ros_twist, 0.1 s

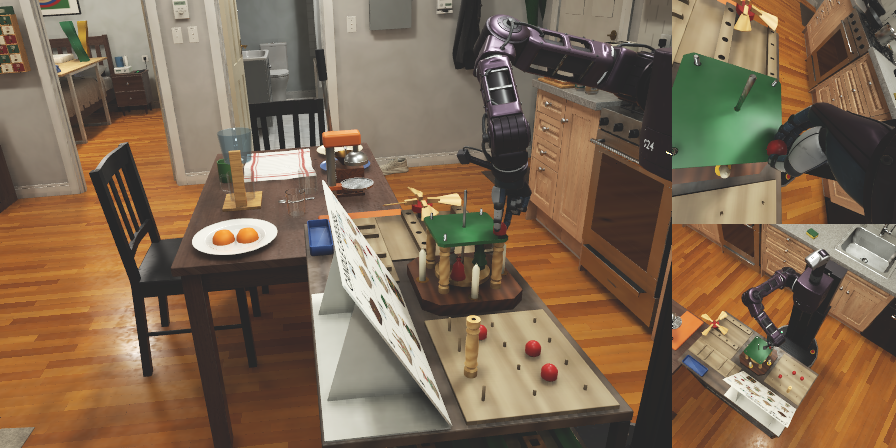R 409 -27 167, 15 22 -96, -55 -79 -26, 18, tips 14 24 104, 20 54 106, 5 55 105, -8 36 47, -18 35 42. Base. Camera 800 914 617, -6 -91 -40, -99 9 -5

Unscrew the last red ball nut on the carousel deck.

twist: {linear: {x: 0.000, y: 0.000, z: 0.000}, angular: {x: 0.00, y: 0.00, z: 0.00}}
gripper: {position: 0.004}
thumb: {thumb_x: 0.000, thumb_y: 0.000, thumb_z: 0.000}
index: {index_x: 0.000, index_y: 0.000, index_z: 0.000}
middle: {middle_x: 0.000, middle_y: 0.000, middle_z: 0.000}
ring: {ring_x: 0.000, ring_y: 0.000, ring_z: 0.000}
little: {little_x: 0.000, little_y: 0.000, little_z: 0.000}
cmd_vel: {linear: {x: 0.000, y: 0.000}, angular: {z: 0.00}}
